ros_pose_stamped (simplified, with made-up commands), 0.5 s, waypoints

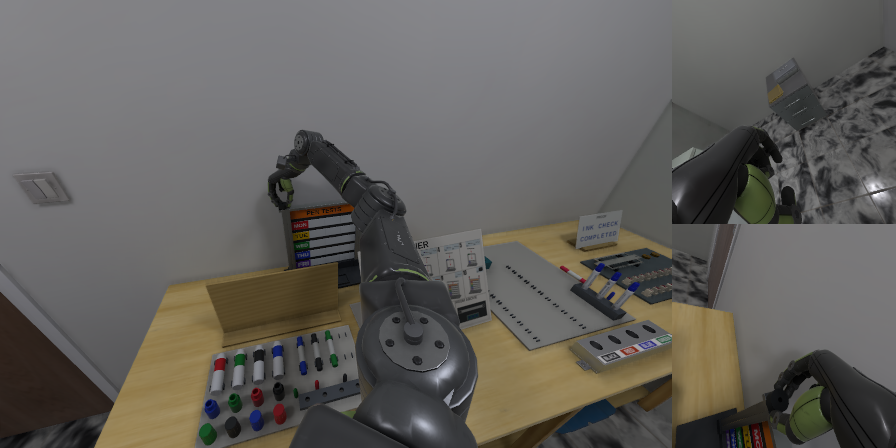R 498 -657 328, 0 0 -100, 100 -6 0, 21, tips 14 28 124, 24 65 125, 6 63 125, -10 40 61, -21 40 55. L 521 566 351, -2 -3 -100, -66 -75 4, 19, tips 17 -23 106, 17 -71 108, 6 -44 74, -10 -40 66, -21 -39 60. Base. Head -66 31. Camera 59 -83 678, 34 -78 -52, -92 -40 0
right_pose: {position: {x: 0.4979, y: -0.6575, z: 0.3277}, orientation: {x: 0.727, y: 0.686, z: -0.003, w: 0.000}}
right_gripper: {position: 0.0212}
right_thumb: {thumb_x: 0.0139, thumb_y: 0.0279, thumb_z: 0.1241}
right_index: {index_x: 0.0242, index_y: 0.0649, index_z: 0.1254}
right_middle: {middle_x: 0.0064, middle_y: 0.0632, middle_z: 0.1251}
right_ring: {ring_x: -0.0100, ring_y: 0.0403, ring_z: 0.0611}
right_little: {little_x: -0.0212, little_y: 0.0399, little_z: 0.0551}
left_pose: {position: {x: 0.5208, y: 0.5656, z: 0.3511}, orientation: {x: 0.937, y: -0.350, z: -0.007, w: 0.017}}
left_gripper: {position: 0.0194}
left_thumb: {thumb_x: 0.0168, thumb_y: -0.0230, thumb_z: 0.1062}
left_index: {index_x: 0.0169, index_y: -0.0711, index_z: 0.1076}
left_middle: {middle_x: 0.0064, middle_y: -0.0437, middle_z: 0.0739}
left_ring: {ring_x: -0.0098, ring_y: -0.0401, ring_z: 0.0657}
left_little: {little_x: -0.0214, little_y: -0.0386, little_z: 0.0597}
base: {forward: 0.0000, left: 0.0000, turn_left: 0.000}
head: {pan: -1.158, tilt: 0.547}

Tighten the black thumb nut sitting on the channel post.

right_pose: {position: {x: 0.4971, y: -0.6565, z: 0.3271}, orientation: {x: 0.943, y: 0.332, z: -0.006, w: -0.001}}
right_gripper: {position: 0.0075}
right_thumb: {thumb_x: 0.0173, thumb_y: 0.0411, thumb_z: 0.1207}
right_index: {index_x: 0.0226, index_y: 0.0574, index_z: 0.1234}
right_middle: {middle_x: 0.0060, middle_y: 0.0573, middle_z: 0.1231}
right_ring: {ring_x: -0.0100, ring_y: 0.0412, ring_z: 0.0572}
right_little: {little_x: -0.0215, little_y: 0.0411, little_z: 0.0517}
left_pose: {position: {x: 0.5202, y: 0.5657, z: 0.3513}, orientation: {x: 0.937, y: -0.350, z: -0.009, w: 0.018}}
left_gripper: {position: 0.0195}
left_thumb: {thumb_x: 0.0168, thumb_y: -0.0231, thumb_z: 0.1061}
left_middle: {middle_x: 0.0065, middle_y: -0.0437, middle_z: 0.0732}
left_ring: {ring_x: -0.0099, ring_y: -0.0411, ring_z: 0.0642}
left_little: {little_x: -0.0212, little_y: -0.0386, little_z: 0.0598}
base: {forward: 0.0000, left: 0.0001, turn_left: 0.000}
head: {pan: -1.155, tilt: 0.547}
